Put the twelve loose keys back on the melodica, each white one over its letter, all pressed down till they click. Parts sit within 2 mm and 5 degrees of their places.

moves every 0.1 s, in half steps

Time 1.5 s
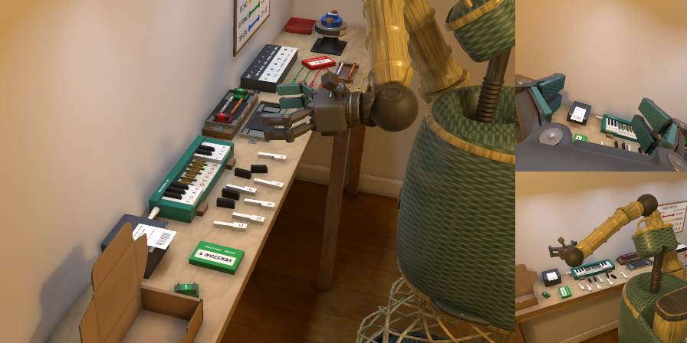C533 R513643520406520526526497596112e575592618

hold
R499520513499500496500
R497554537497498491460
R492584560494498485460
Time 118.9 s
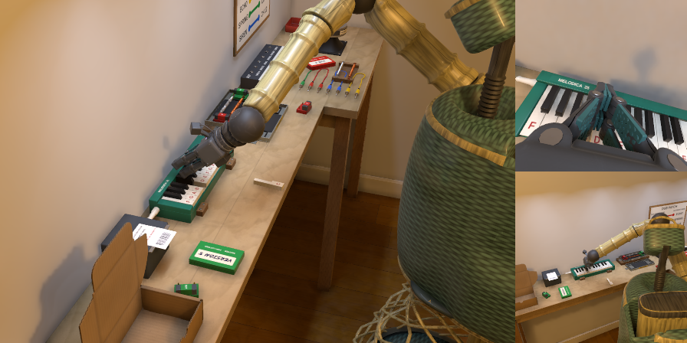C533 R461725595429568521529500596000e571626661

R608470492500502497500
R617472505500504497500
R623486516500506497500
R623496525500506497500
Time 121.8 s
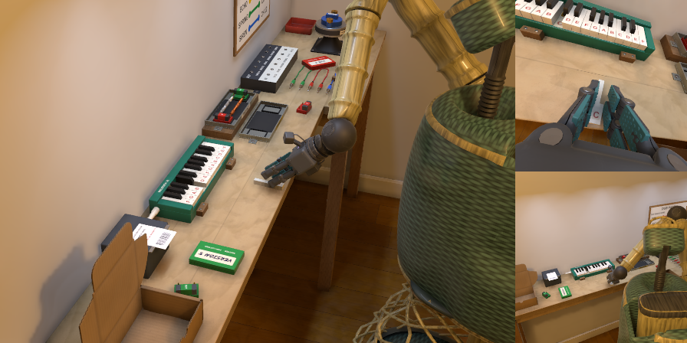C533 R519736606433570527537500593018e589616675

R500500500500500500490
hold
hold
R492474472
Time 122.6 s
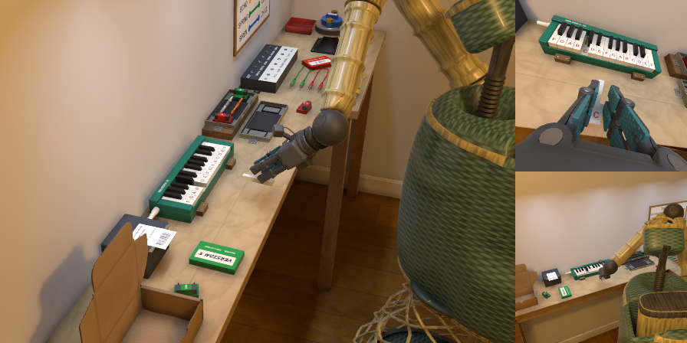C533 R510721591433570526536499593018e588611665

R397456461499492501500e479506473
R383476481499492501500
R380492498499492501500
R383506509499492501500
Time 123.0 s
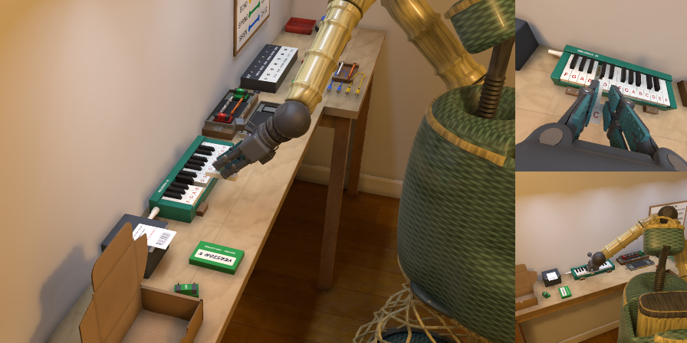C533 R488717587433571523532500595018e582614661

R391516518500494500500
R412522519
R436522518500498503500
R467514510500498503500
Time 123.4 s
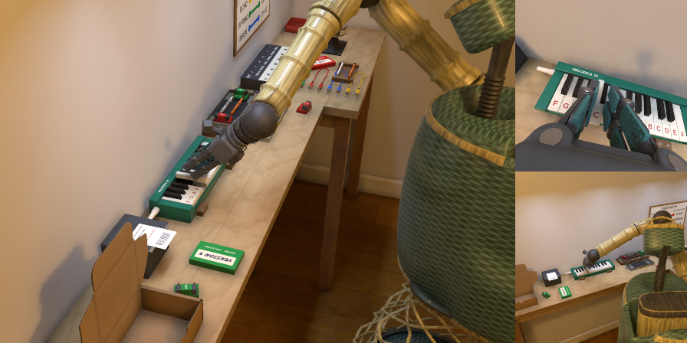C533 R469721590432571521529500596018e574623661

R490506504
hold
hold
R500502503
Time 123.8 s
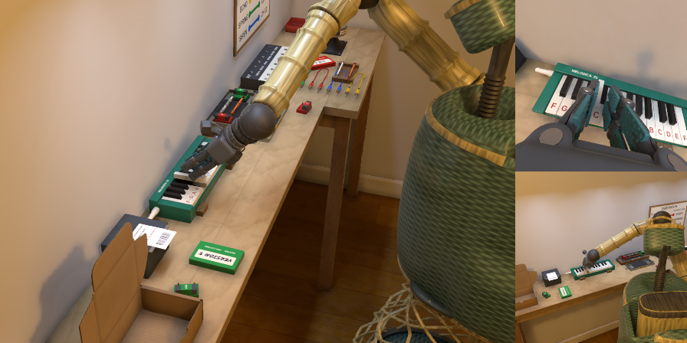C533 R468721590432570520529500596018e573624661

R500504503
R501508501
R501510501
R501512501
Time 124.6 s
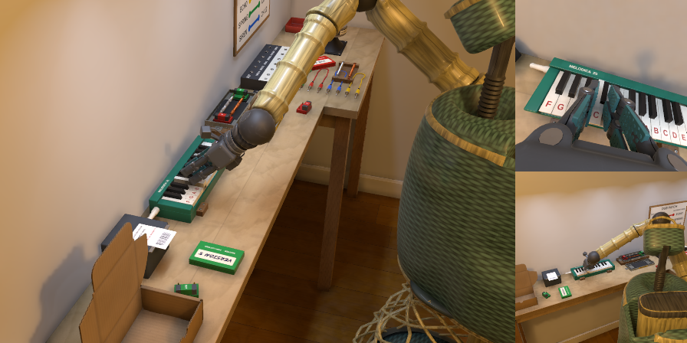C533 R467725591432570520529500596018e572626661

R500508500
R500504500
R500502500
hold
hold
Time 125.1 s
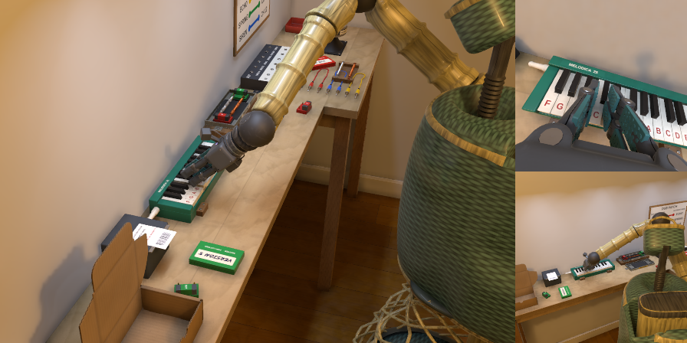C533 R467727591432570520529500596018e571626661

R500500500500500500510
R501498499500500500507
hold
R500500500
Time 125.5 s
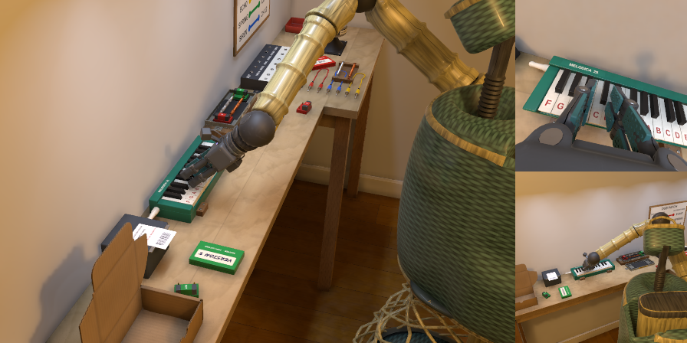C533 R468726591432570520529500596026e571626661

hold
R499496501
R499490499501500501475
R499492499
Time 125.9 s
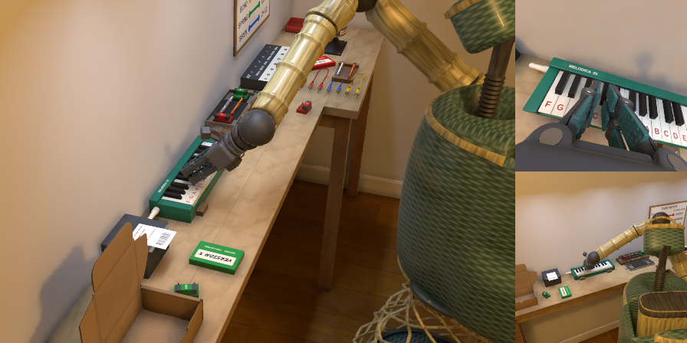C533 R467725591431570521529500596003e572626661

hold
hold
hold
R500504500
R500508500
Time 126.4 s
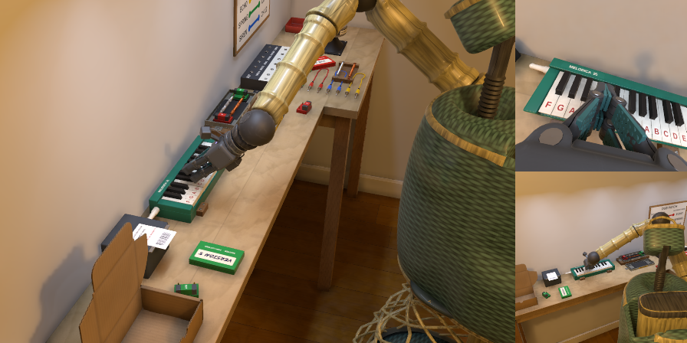C533 R467725591431570521529500596000e571626661

R500512500
R500512500
R500510500
R499512501500500500500
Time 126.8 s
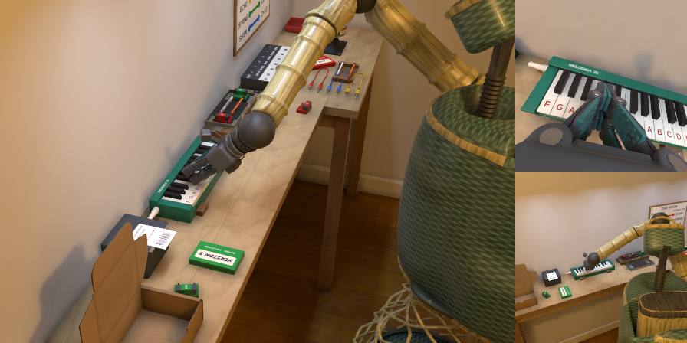C533 R467727591431569521529500596000e571627661

hold
hold
R511478497500500500540
R530442493501500501540
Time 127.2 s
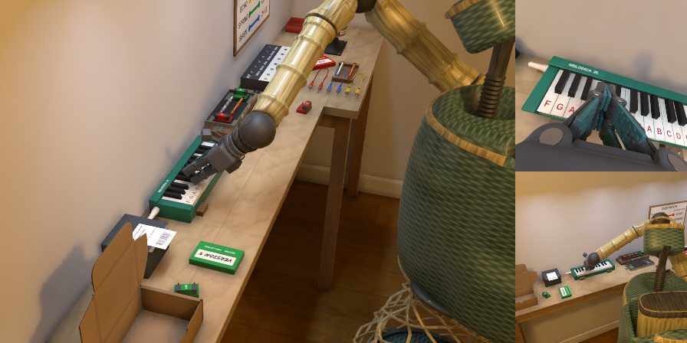C533 R467727591431569521529500596000e572626661

R561420482503500506540
R585424472501500507540
R584440474501500507524e555440490
R569454479503500506500e545452489
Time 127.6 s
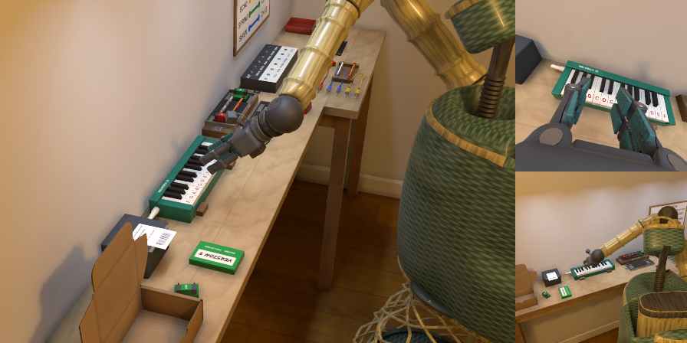C533 R483710586428566521528500596056e583613661

R541474488e526474492
hold
hold
hold
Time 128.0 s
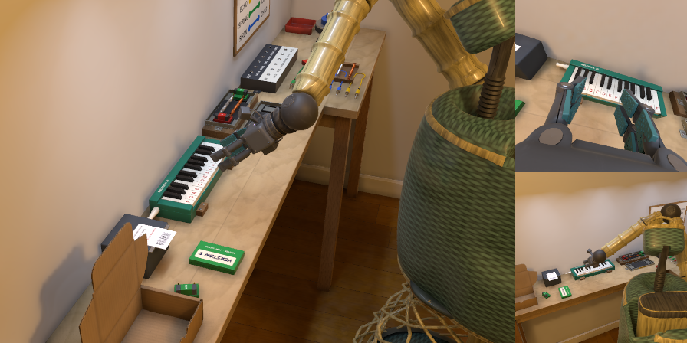C533 R488707585427564522529500596061e586610660

R501500499
hold
hold
hold
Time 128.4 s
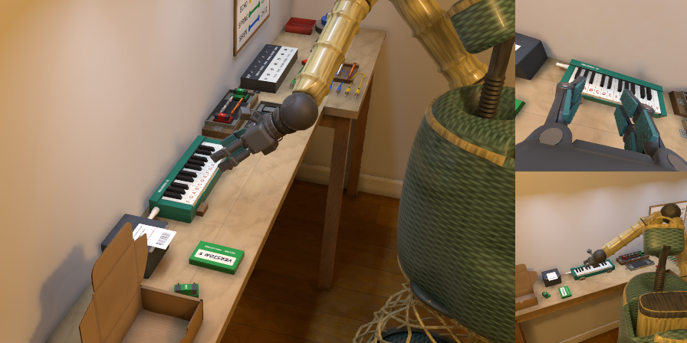C533 R488707585427565522529500596061e586610660

hold
hold
hold
hold
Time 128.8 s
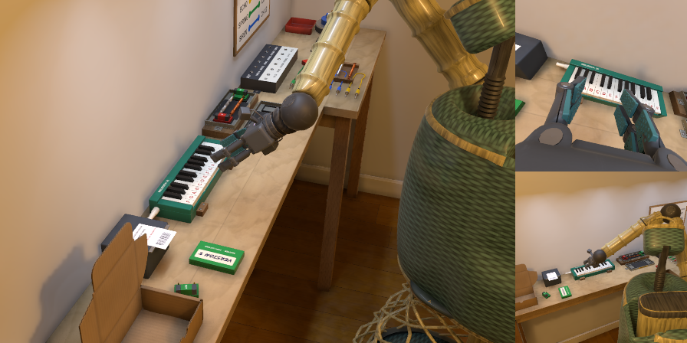C533 R488707585427565522529500596061e586610660

hold
hold
hold
hold
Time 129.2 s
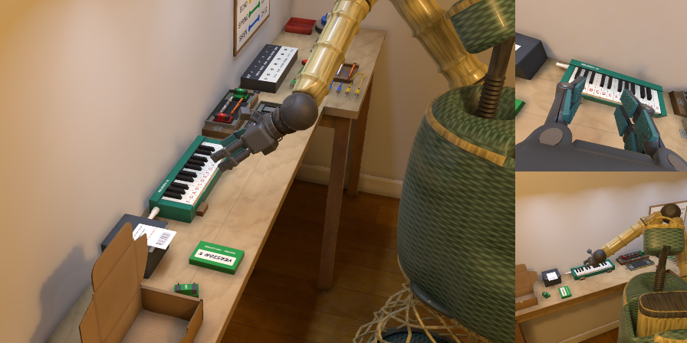C533 R488707585427565522529500596061e586610660

done
